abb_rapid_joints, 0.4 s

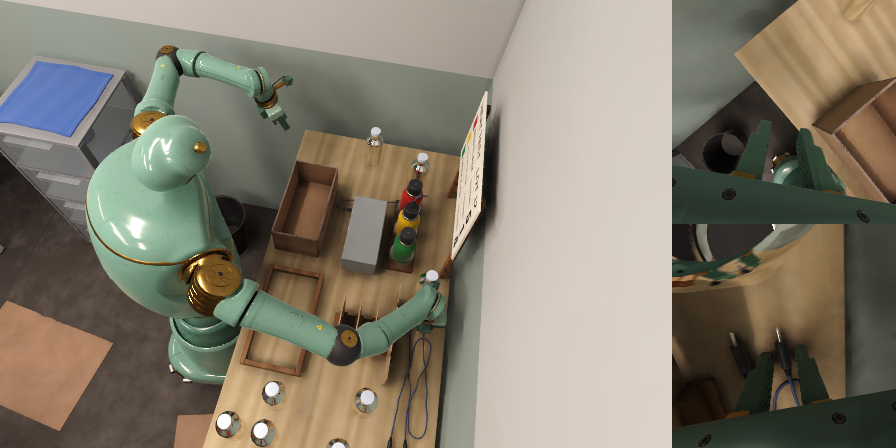R joints 72 49 -83 59 98 -77 -22, 569 -452 15, 11 -7 -99, 82 -56 13, 24. L joints 84 71 -75 125 103 -98 83, 458 308 216, 33 -2 -94, -3 -100 1, 28. Torso joints 318. Base. Camera 118 -691 1355, 24 44 -87, 89 -45 2
T_ROB_R: MoveAbsJ [71.9,48.9,-82.9,58.9,98.1,-76.8,-21.8], vmax, fine, tool0;
T_ROB_R: g_MoveTo 23.8;
T_ROB_L: MoveAbsJ [83.6,70.7,-74.7,125.3,102.5,-98.5,82.8], vmax, fine, tool0;
T_ROB_L: g_MoveTo 27.6;
Set_torso [318.4];
Set_base [0.0,0.0,0.0];

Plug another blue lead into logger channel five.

T_ROB_R: MoveAbsJ [71.9,49.0,-82.8,58.9,98.1,-76.8,-21.9], vmax, fine, tool0;
T_ROB_R: g_MoveTo 3.9;
